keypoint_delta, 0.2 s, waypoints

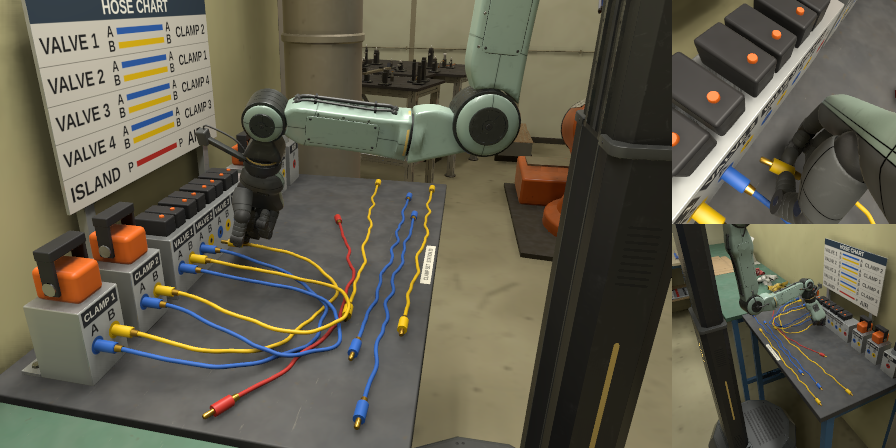R -180 422 883, -26 89 -38, 9 41 91, 0, tips 20 42 128, 25 68 130, 8 54 76, -14 52 67. Base. Camera 462, 0 39 92, 100 0 0

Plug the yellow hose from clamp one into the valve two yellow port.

R495502501498497497499501505t507519489i503483489m500499499r500500500 B500500500
